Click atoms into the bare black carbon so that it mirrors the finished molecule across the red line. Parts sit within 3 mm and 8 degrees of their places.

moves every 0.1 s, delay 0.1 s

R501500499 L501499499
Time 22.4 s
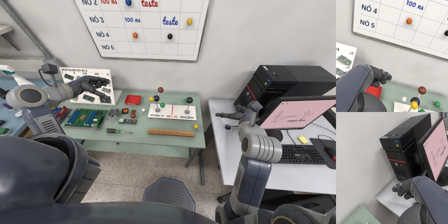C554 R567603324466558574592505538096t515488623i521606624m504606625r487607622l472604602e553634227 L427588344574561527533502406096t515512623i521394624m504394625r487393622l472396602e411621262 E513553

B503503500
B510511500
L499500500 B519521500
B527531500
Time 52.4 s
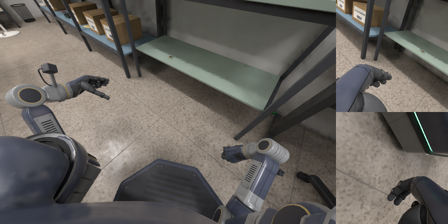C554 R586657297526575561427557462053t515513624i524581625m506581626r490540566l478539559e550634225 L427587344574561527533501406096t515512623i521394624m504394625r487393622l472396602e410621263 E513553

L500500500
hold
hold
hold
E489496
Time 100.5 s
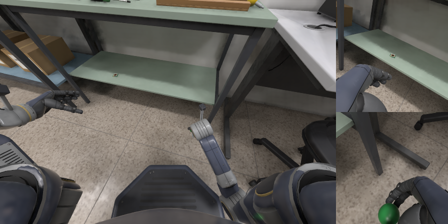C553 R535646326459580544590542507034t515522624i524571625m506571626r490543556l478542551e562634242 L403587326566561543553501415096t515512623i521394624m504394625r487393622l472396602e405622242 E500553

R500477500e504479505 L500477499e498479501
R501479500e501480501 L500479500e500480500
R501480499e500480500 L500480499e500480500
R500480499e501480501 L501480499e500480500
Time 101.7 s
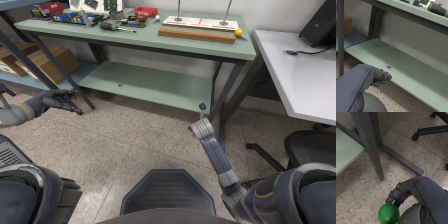C553 R535645326459580544590542507034t515522624i524571625m506571626r490543556l478542551e564634243 L403586325566561543553501415096t515512623i521394624m504394625r487393622l472396602e404622243 E500553

R500479499e501480502 L500479500e499480500
R500481500e500480500 L500480500e500480500
R500481500e498480499 L501481499e501481500
R501480499e500480500 L501479499e500480500
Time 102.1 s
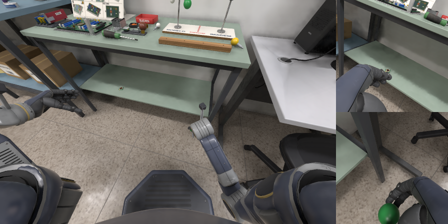C553 R535645326459580544590542507034t515522624i524571625m506571626r490543556l478542551e564634244 L403586326566561543553501415096t515512623i521394624m504394625r487393622l472396602e404622243 E500553

R501480499e500480500 L500479499e500480500
R501480500e500480501 L500479499e500480500
R500479500e501480502 L501479499e500480500
R500480499e499480500 L501480500e501481500
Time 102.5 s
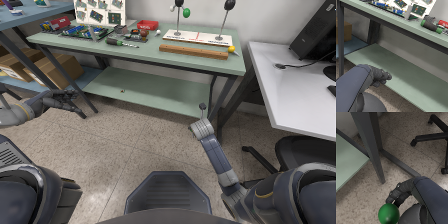C553 R535645327459580544590542507034t515522624i524571625m506571626r490543556l478542551e564634243 L403586325566561543553501415096t515512623i521394624m504394625r487393622l472396602e404622243 E500553

R500480499e500480500 L501479500e500480500
R500480499e500480500 L501479499e500480500
R501480499e500480501 L500479499e500480500
R501480500e500480501 L500480499e500480500
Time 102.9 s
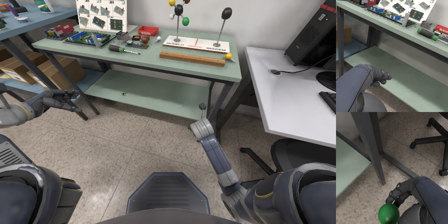C553 R535645326459580544590542507034t515522624i524571625m506571626r490543556l478542551e564634243 L403586325566561543553501415096t515512623i521394624m504394625r487393622l472396602e404622243 E500553

R501480500e499480500 L501480499e501481500
R500480499t502510498i498495499e500480500 L501480499e501480500
R500480499e499480500 L501480499e501480500
R501481499e498480498 L500481499e501481500
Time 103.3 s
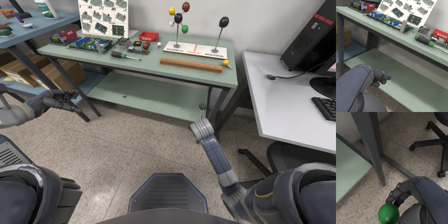C553 R535645326459580544590542507034t516522624i524572625m506571626r490543556l478542551e564634243 L403586325566561543553501415096t515512623i521394624m504394625r487393622l472396602e404622242 E500553

R501484499e495481495 L500483499e503482499
R500488500e492483494 L501487499e504485499
R500491500e495489497 L501491500e503490499
R501495499e499495500 L501494500e500495500
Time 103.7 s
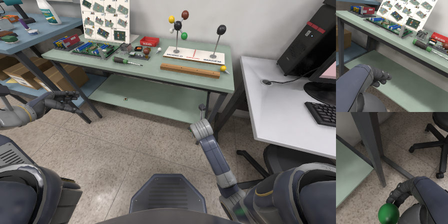C553 R535647327459580544590542507034t516522624i523572625m506571626r490543556l478542551e561634241 L403588325566561543553501415096t515512623i521394624m504394625r487393622l472396602e405622242 E500553

Re501499501
hold
hold
Rt500510498i500495499
hold
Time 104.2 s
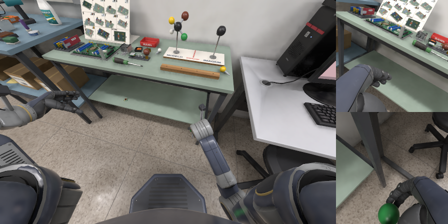C553 R535647326459580544590542507034t516522624i523572625m506571626r490543556l478542551e561633241 L403588326566561543553501415096t515512623i521394624m504394625r487393622l472396602e405622242 E500553

R500498499e500499501
R500496499e500496501 L500496499
R501493499e500493500 L500492499e500493500
R501489499e500489500 L501488499e500489500
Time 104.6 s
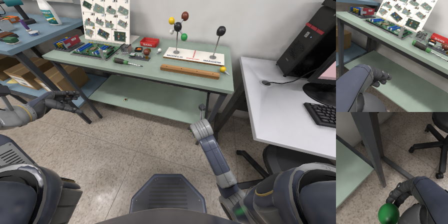C553 R535647326459580544590542507034t516522624i524572625m506571626r490543556l478542551e561633241 L403588325567561543553501415096t515512623i521394624m504394625r487393622l472396602e405622242 E500553

R500485499e500485501 L501485499e500485500
R500482500e501482501 L501481499e500482500
R501479500e503480503 L501478499e499479501
R501475499e506479506 L501475499e497478502
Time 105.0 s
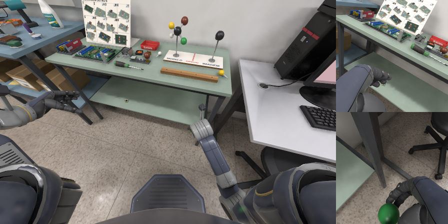C553 R535647326459580544590542507034t516522624i524572625m506571626r490543556l478542551e561633241 L403588325566561543553501415096t515512623i521394624m504394625r487393622l472396602e405621242 E500553

R501475499t499510498e507479507 L501475499e496478501
R500479499e503480503 L501478499e498479500
R500481499e500480500 L500480499e501481500
R501479499e501480502 L500479499e500480501
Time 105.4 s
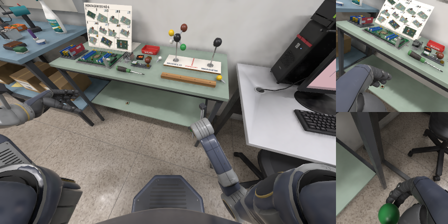C553 R535645326459580544590542507034t515522624i524572625m506571626r490543556l478542551e564633243 L403586325566561543553502415096t515512623i521394624m504394625r487393622l472396602e404621242 E500553

R501480500e500480501 L501480499e500481500
R501480500e500480501 L501480499e500480500
R501481499e499480499 L501480499e501481500
R501480499e500480500 L501479499e500480500
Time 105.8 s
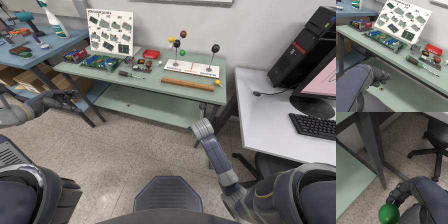C553 R535645326459580544590542507034t514522624i524572625m506571626r490543556l478542551e564633243 L403586325566561543553501415096t515512623i521394624m504394625r487393622l472396602e404621242 E500553

R500480499e500480501 L501480499e500480500
R500479499e501480502 L500479499e499480500
R501479499e501480502 L500479499e500480501
R501480499e500480500 L501480499e501480500
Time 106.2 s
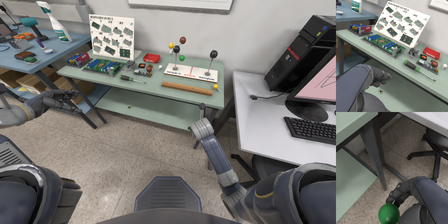C553 R535645326459580544590542507034t514522624i524572625m506571626r490543556l478542551e564632243 L403586325566561543553501415096t515512623i521394624m504394625r487393622l472396602e404619242 E500553

R501481499e498480499 L501481499e501481500
R501481499e499481499 L501480499e501481500
R500479499e501480502 L501479499e499480500
R500479499t502510498m500495498e501480502 L501479499e499480500
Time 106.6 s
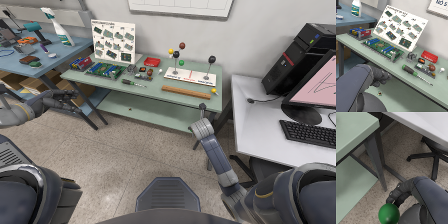C553 R535645326459580544590542507034t514522624i524572625m506571626r490543556l478542551e563633243 L403586325566561543553501415096t515512623i521394624m504394625r487393622l472396602e404621242 E500553

R501481499e500480500 L501480499e500481500
R501482499e499481499 L501481499e501481500
R501480499e500480501 L501480499e500480500
R501479499e501480502 L501478499e499479501
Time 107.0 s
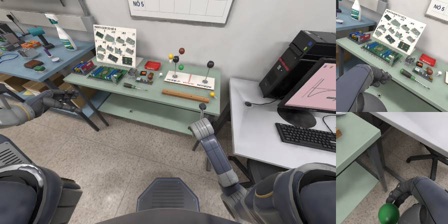C553 R535645326459580544590542507034t515522624i524572625m506571625r490543556l478542551e563633243 L403586325566561543553501415096t515512623i521394624m504394625r487393622l472396602e404621242 E500553

R501480500e500480501 L501480499e500480501
R501481499e499480500 L501481499e501481500
R500481499e499480500 L500480499e501481500
R501480499e500480501 L500479499e500480500
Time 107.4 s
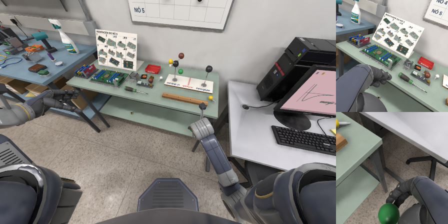C553 R535645326459580544590542507034t515522624i524572625m506571625r490543556l478542551e564633243 L403587325566561543553501415096t515512623i521394624m504394625r487393622l472396602e404621242 E500553

R501479499e501480501 L501479499e499480500
R501480499e500480501 L501479499e500480500
R501480499e500480500 L501480499e501480500
R501480499t500510498e499480500 L501480499e501480500
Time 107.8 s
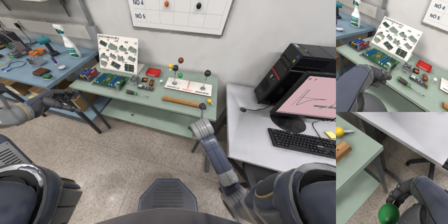C553 R535645326459580544590542507034t515522624i524572625m506571625r490543556l478542551e564633243 L403586325566561543553501415096t515512623i521394624m504394625r487393622l472396602e404621242 E500553

R501481499e499480500 L501480498e501481500
R501483499e497481498 L501482498e502482500
R501486499e493482494 L501485499e504483499
R500489499e494486495 L501489499e503487499
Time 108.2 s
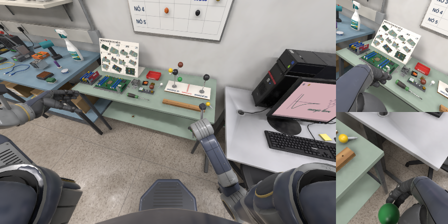C553 R535646326459580544590542507034t515522624i524572625m506571625r490543556l478542551e563633242 L403587325566561543553501415096t515512623i521394624m504394625r487393622l472396602e404621242 E500553

R500493499e498492499 L501493499e501493500
Re500498501
hold
L501498499
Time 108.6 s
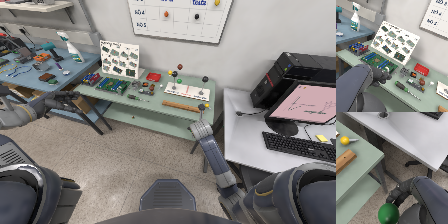C553 R535647327459580544590542507034t515522624i524572625m506571625r490543556l478542551e561633241 L403588325566561543553501415096t515512623i521394624m504394625r487393622l472396602e405622242 E500553

hold
hold
hold
B505501498
B512503494
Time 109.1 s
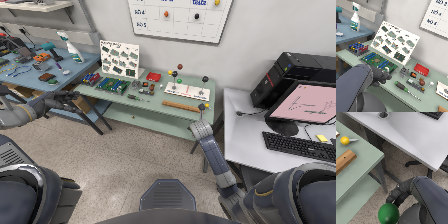C553 R535647327459580544590542507034t515522624i524572625m506571625r490543556l478542551e561633241 L403588325566561543553501415096t515512623i521394624m504394625r487393622l472396602e405622242 E500553

B521505490
B530506486
B538508483
B544510480
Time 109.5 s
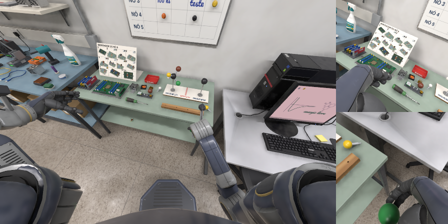C553 R535647327459580545590542508034t515522624i524572625m506571625r490543556l478542551e561633242 L403588326566561543553502415096t515512623i521394624m504394625r487393622l472396602e405622244 E500553

B549511477
B553511475
B557512474
B559512473
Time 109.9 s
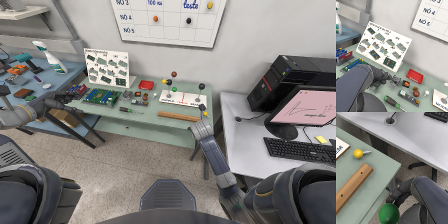C553 R535647327459580544590542507034t515522624i524572625m506571625r490543556l478542551e561633241 L403588326567561543553501415096t515512623i521394624m504394625r487393622l472396602e405622242 E500553

B560512472
B559512473
B557512474
B553511475
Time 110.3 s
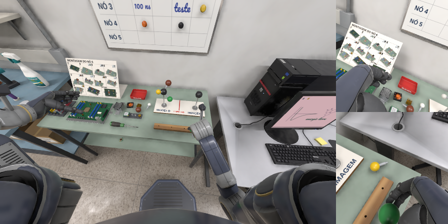C553 R535647326459580544590542507034t515522624i524572625m506571625r490543556l478542551e561633241 L403588325567561543553501415096t515512623i521394624m504394625r487393622l472396602e405622242 E500553

B549510477
R502499497 B543509480
B536508483
B529506487
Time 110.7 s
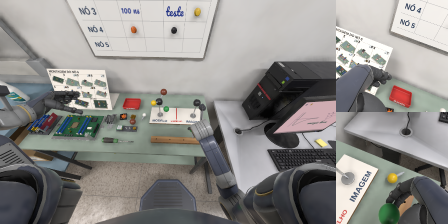C553 R535647326459580544590542507034t515522624i524572625m506571625r490543556l478542551e561633240 L403588325567561543553501415096t515512623i521394624m504394625r487393622l472396602e405622241 E500553

B521505491
B512503494
hold
hold
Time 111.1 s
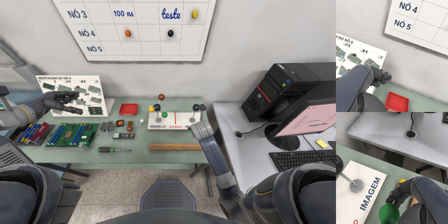C553 R535647326459580544590542507034t515522624i524572625m506571625r490543556l478542551e561633239 L403588325567561543553501415096t515512623i521394624m504394625r487393622l472396602e405621240 E500553

hold
hold
hold
hold
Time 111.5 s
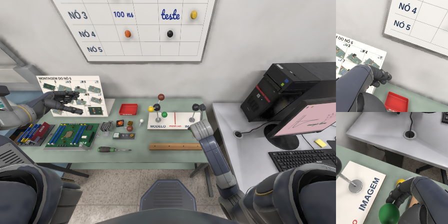C553 R535647327459580544590542507034t515522624i524572625m506571625r490543556l478542551e561633241 L403588325566561543553502415096t515512623i521394624m504394625r487393622l472396602e405622243 E500553

hold
hold
R499506498500497494500 L501499498
R497512499500494487500
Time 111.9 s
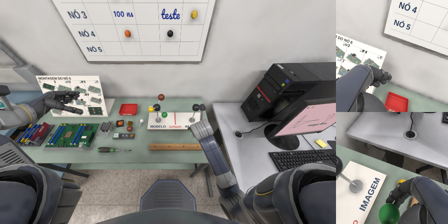C553 R535647326459580544590542507034t515522624i524572625m506571625r490543556l478542551e561633241 L403588325566561543553501415096t515512623i521394624m504394625r487393622l472396602e405622242 E500553

R496512500500493484500
R496511500501493484500
R497510500501493485500e508499507
R497509499500493485500
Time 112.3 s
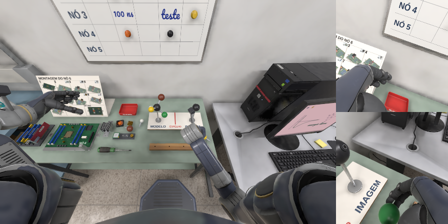C553 R534652326474587541596521517034t515522624i524572625m506571625r490543556l478542551e561633241 L403588326566561543553501415096t515512623i521394624m504394625r487393622l472396602e405622242 E500553

R497508499500493485500
R497509499500493485500
R497509499500493485500
R497509499500493485500
